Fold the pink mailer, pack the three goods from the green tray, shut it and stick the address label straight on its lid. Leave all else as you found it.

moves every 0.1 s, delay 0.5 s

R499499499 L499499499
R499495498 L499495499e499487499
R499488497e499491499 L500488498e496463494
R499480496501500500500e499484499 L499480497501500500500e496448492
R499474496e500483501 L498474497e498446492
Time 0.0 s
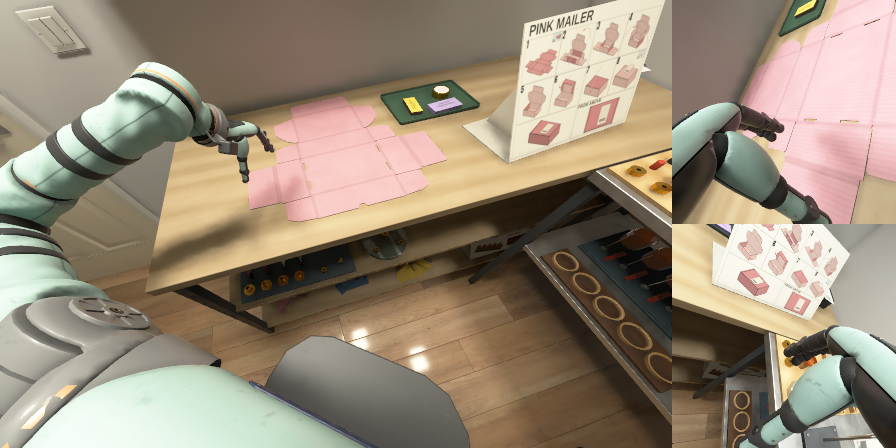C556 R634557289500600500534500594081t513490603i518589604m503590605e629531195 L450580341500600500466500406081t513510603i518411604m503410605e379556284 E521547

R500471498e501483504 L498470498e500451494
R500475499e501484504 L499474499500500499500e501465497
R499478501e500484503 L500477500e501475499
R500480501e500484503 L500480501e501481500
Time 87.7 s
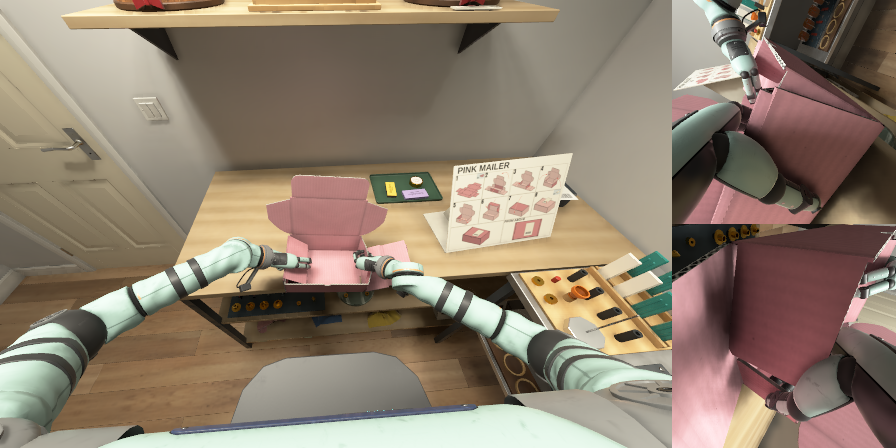C550 R521657347504557582400508500001t509530604i517543605m503544604e597611268 L466655334510593536401513495064t512494606i518418606m503418605e393597267 E496549

R501504503
hold
Lt501498500i500502500
Rt501509498m501499500
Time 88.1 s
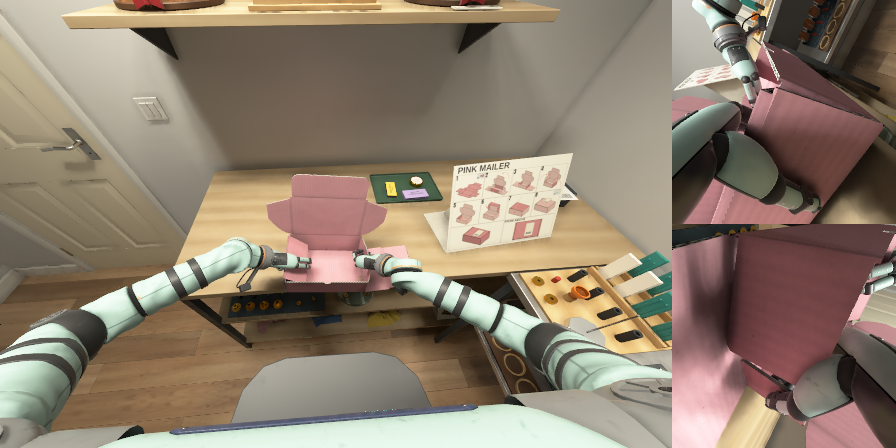C550 R521658348504559581400508499001t509530604i517543605m503544604e597610270 L467655334510593536401513495064t512494606i518418606m503418605e393597267 E496549

L500500501
L500500502
Lm501503500
hold
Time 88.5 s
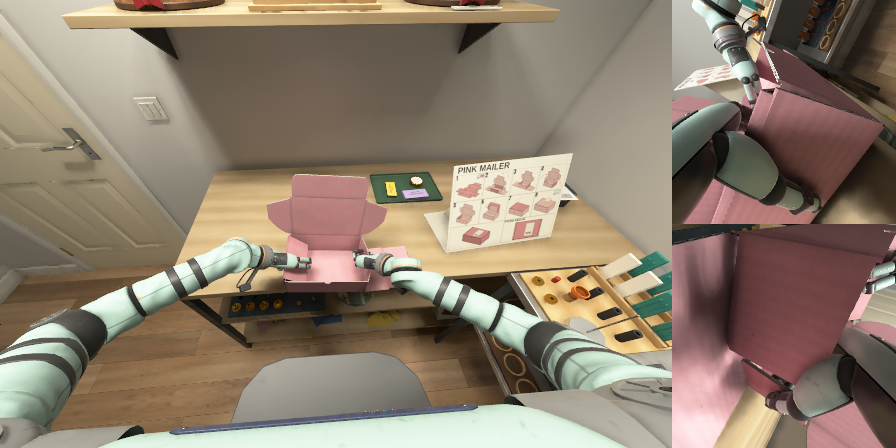C550 R521658348504559581400508499001t509530604i517543605m503544604e596610270 L467655334510593536401513495063t513494606i518418606m503419605e393597267 E496549

Li500502500
hold
R502505501500501499500t502513496i500492497m500498499 L500503500t501492499i499502500m500503500
R502505501499501499500t502514495 L500508500t501491499i499502500m500504500
R502506501498501499500i499491496m500497498 L501511500t501490499i499503500m500505500
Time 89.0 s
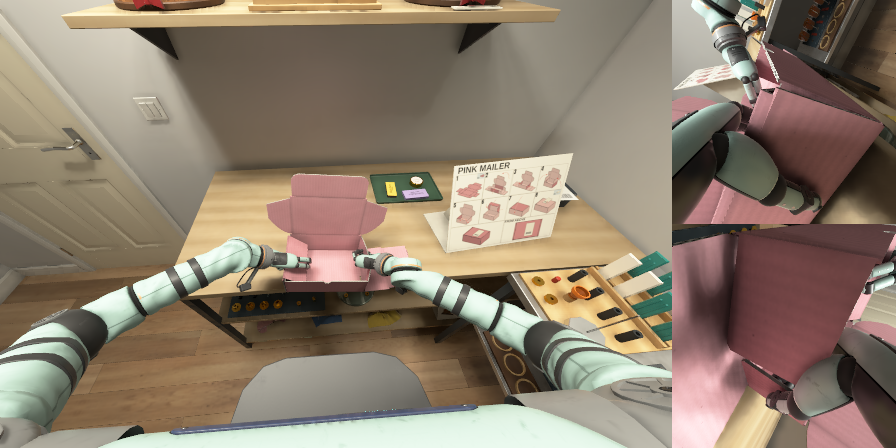C550 R521658348504559581400508499001t509531604i517543605m504545605e596610271 L467656334510593536401513495062t513494606i518419606m504419605e394597267 E496549

R503507501498501500500 L502511500t501490499i500505500m500506500
R503506501499501500500 L502508500500500505500t501489499i500506500m500506500
Rt506513496 L503504500501501512500
R504506501 L504501500502501515500t501493499
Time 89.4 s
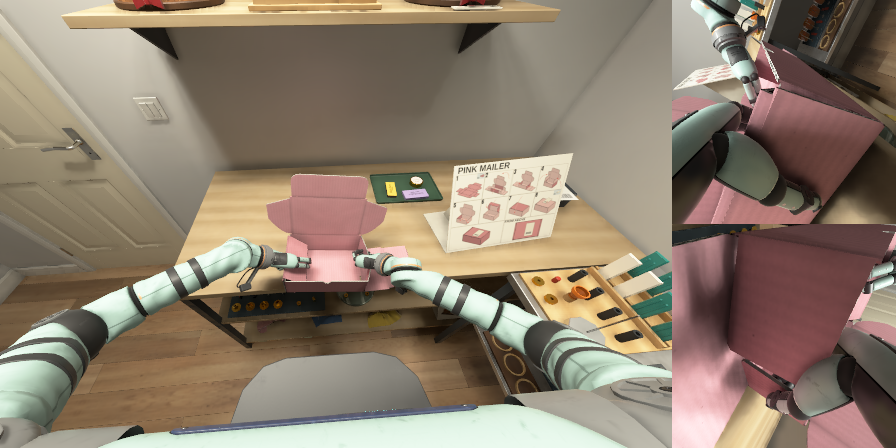C550 R521658348504560580400508499000t509531604i517543605m504545605e597609271 L466656334510593536401513495061t513493606i518420605m504420605e394597267 E496549

L504501500502500515500i500503500
L503501501502500513500t500498500
L502501502502500512500
L503502501502500511500
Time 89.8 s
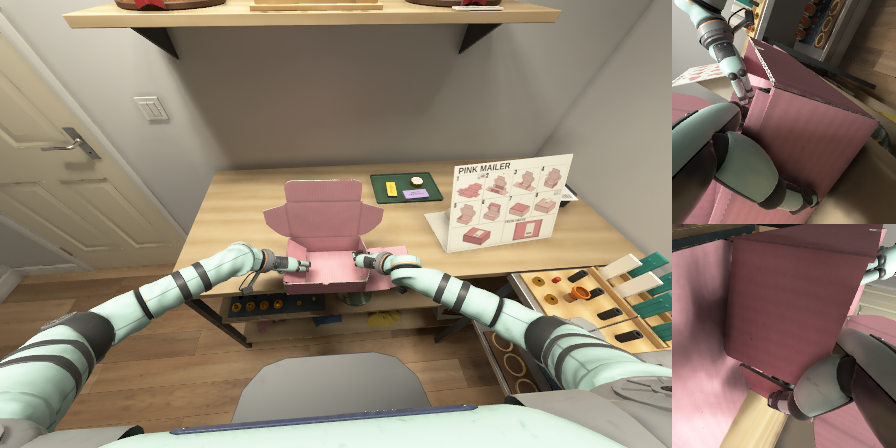C550 R521659348505563578400509499000t508532604i517542605m503545604e598608273 L466661334508593536401510495054t513490605i517424605m504424606e396599267 E496549

L503502501502499510500
L502501502502499509500
L502500502501500507500
L502501502501500505500
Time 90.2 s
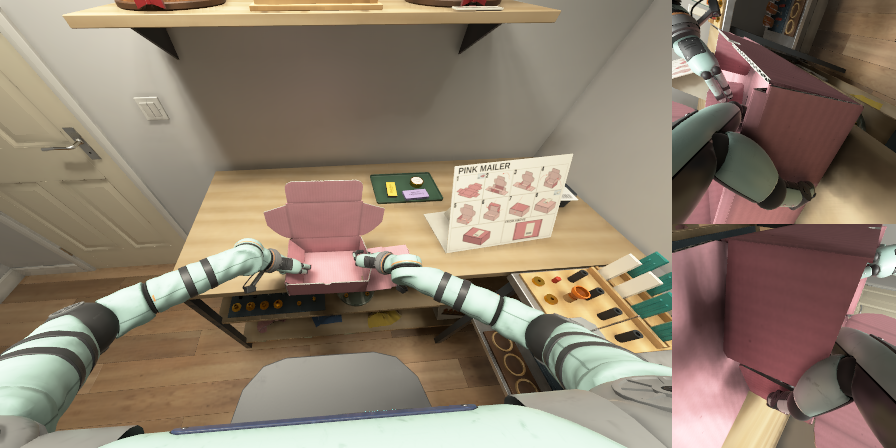C550 R522659348505563577400509499000t509532604i517542605m503544604e598608273 L465662334491592539400491497047t514486604i517426605m504426606e397597271 E496549

L502501502501499505500
L502500501501499504500
L502500501
hold
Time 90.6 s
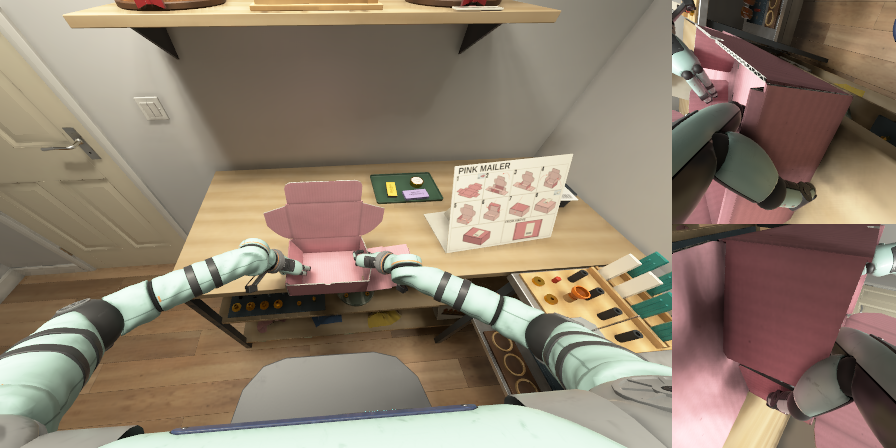C550 R522659348505563577400509499000t509531604i517542605m503544604e598608273 L464662334481589541402480498048t513487605i517426605m504426606e399598272 E496549

hold
L502500502501496501500t500492499i500504500
L501500502501494500500t501480496i500511500m500506499
L500500503501493499500t502475494i500515499m500508499
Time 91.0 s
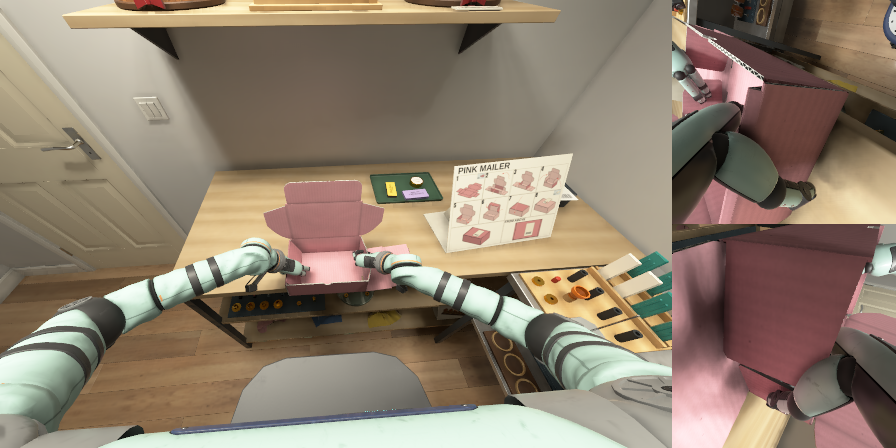C550 R522659348505563577400509499000t509531604i517542605m503544604e598608273 L463662334478588543403476499047t513486605i517426605m504426606e399597272 E496549

L500500503501492499500t501481495i499515499
L500499503501492499500t501483493i499527494m500517496
L500499502501493499500t501485494i499527493m500517496
Lt501484494i499525493m500515497
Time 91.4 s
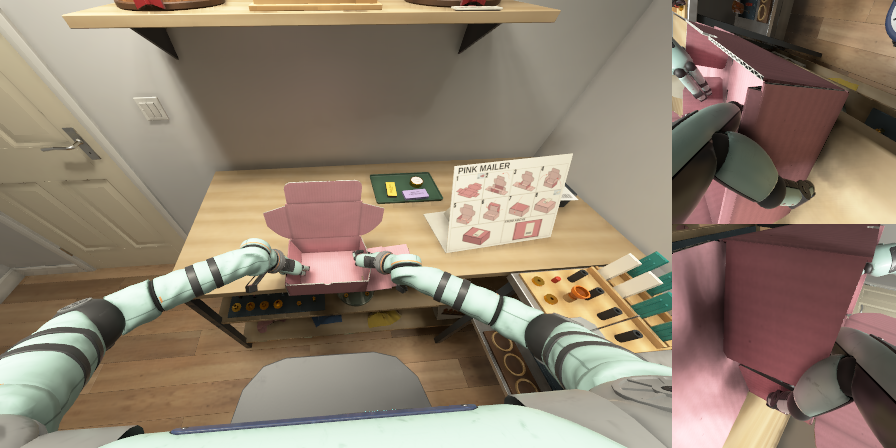C550 R522659348505563577400509499000t509531604i517542605m503544604e597608273 L463662335477588542403477496044t513483604i518426605m504427606e398598272 E496549

L501500502501498501500t501483493i499521493
Lm500509498
Li499519494
hold
